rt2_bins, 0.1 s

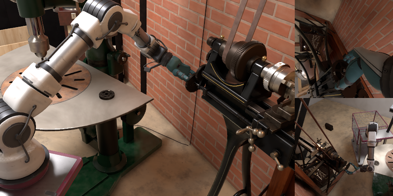R 796 -552 945, -69 -72 0, 55 -53 -65, 78, tips 15 -1 125, 21 92 126, 4 92 125, -12 87 122. Camera -241 -648 1568, 80 22 -56, 27 -96 0

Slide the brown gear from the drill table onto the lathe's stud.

0 126 127 128 128 128 128 87 128 128 128 128 128 128 128 128 128 128 128 128
